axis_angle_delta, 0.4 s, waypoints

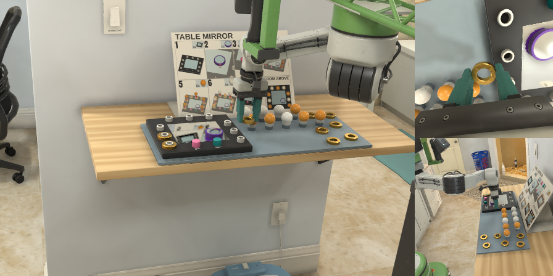R 789 59 76, 0 -1 -100, 0 100 -1, 41. Base. Camera -710 668 730, 87 -28 -41, -28 -96 5

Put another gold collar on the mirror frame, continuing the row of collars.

position: 2.6 14.6 0.0; rotation: 0.99 -0.10 0.13 0.4; gripper: 0.1
base: 0.0 0.0 0.0
